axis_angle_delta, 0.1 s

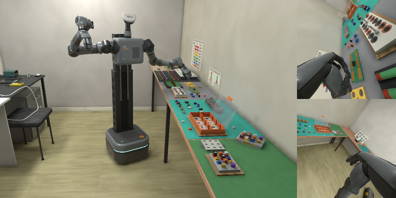R 352 -458 434, 0 0 -100, 100 0 0, 96, tips 17 -13 122, 29 106 123, 6 107 125, -18 107 121. L 360 526 90, 10 41 -91, -100 5 -8, 4, tips 17 -30 108, 25 -57 110, 6 -45 65, -13 -42 58. Base. Camera 2063 -862 644, -83 45 -34, 47 88 2

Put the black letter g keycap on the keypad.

right position: 0.0 0.0 0.0
left position: 0.3 -3.6 0.6; rotation: 0.01 0.02 1.00 3.9; gripper: 0.0; thumb: 0.1 -0.5 -0.2; index: 0.0 0.5 -0.2; middle: 0.0 0.0 0.0; ring: 0.0 0.0 0.0
base: 0.0 0.0 0.0
